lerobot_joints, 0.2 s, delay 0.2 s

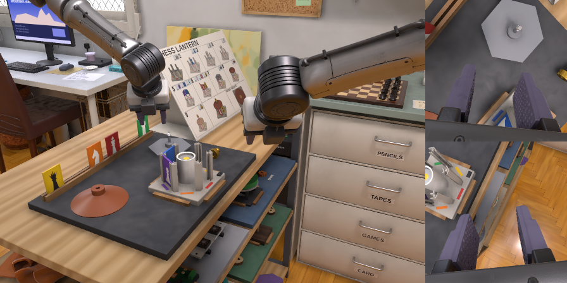R joints 55 36 -124 122 -15 -57 88, 302 -69 208, 50 46 -74, 68 -73 0, 44. L joints 45 48 -107 113 13 -80 -46, 332 272 154, 35 30 -89, 67 -74 1, 44. Torso joints 672. Base. Camera -287 -407 513, 71 56 -43, 61 -79 -2
{"right_j1.pos": 54.9, "right_j2.pos": 35.6, "right_j3.pos": -123.9, "right_j4.pos": 122.0, "right_j5.pos": -14.8, "right_j6.pos": -57.5, "right_j7.pos": 88.0, "right_grip.pos": 46, "left_j1.pos": 44.8, "left_j2.pos": 48.2, "left_j3.pos": -106.7, "left_j4.pos": 113.4, "left_j5.pos": 13.3, "left_j6.pos": -79.8, "left_j7.pos": -46.0, "left_grip.pos": 46, "t1.pos": 671.8, "forward.pos": 0.0, "left.pos": 0.0, "turn_left.pos": 0.0}

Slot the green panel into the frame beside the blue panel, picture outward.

{"right_j1.pos": 55.0, "right_j2.pos": 35.6, "right_j3.pos": -123.9, "right_j4.pos": 122.1, "right_j5.pos": -14.7, "right_j6.pos": -57.5, "right_j7.pos": 87.9, "right_grip.pos": 46, "left_j1.pos": 50.4, "left_j2.pos": 56.7, "left_j3.pos": -111.3, "left_j4.pos": 106.2, "left_j5.pos": 8.1, "left_j6.pos": -57.6, "left_j7.pos": -62.3, "left_grip.pos": 46, "t1.pos": 671.4, "forward.pos": 0.0, "left.pos": 0.1, "turn_left.pos": 0.0}
